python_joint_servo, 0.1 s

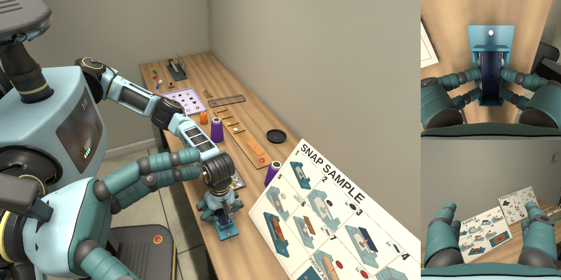R joints 21 51 47 142 -119 89 -58, 408 -394 491, 100 -3 -7, -4 -97 -22, 112, tips 19 -66 131, 19 66 131, -19 66 131, -19 -66 131. L joints 60 -8 -72 63 -126 94 -98, 459 -94 14, 0 1 -100, -96 -29 0, 26, tips 19 21 109, 19 -21 109, -19 -21 109, -19 21 109. Torso joints 647. Base. Camera 433 -515 703, 2 75 -66, 100 -6 -4
right.servo_j([0.364, 0.888, 0.818, 2.483, -2.082, 1.556, -1.006])
right.gripper.move(0.112)
right.move_thumb(0.019, -0.066, 0.131)
right.move_index(0.019, 0.066, 0.131)
right.move_middle(-0.019, 0.066, 0.131)
right.move_ring(-0.019, -0.066, 0.131)
left.servo_j([1.051, -0.134, -1.258, 1.108, -2.208, 1.648, -1.714])
left.gripper.move(0.026)
left.move_thumb(0.019, 0.021, 0.109)
left.move_index(0.019, -0.021, 0.109)
left.move_middle(-0.019, -0.021, 0.109)
left.move_ring(-0.019, 0.021, 0.109)
torso.move(0.647)
base.move(0.000, 0.000, 0.000)

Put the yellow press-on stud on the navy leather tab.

right.servo_j([0.365, 0.889, 0.817, 2.483, -2.082, 1.556, -1.004])
left.servo_j([1.071, -0.043, -1.220, 1.256, -2.186, 1.697, -1.686])
